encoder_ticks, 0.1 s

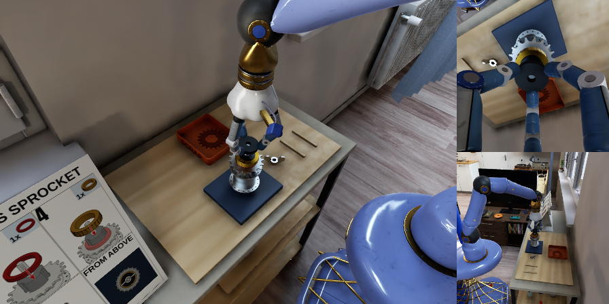R joints 17 18 34 100 -10 65 0, 486 83 184, 1 1 -100, 94 34 1, 36, tips 0 -27 147, 22 12 147, -23 13 146. Torso joints 405. Camera 311 477 635, 32 -58 -75, -86 -51 2
2240,2250,2431,3185,1932,2787,2045,36,0,-27,147,22,12,147,-23,13,146,405

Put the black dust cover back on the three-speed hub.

2240,2249,2431,3186,1932,2786,2045,22,0,-16,143,12,4,142,-14,6,142,405
